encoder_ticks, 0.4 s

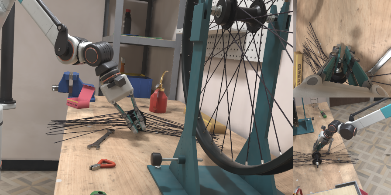R joints -6 34 129 11 57 -125, 790 113 41, 53 21 -82, -64 -54 -55, 14. Torso joints 18. Camera 1302 -673 275, -52 84 -15, 84 54 10
1985,2429,3518,2170,2694,629,14,18

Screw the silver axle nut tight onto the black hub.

1901,2607,3291,1901,3092,710,0,18
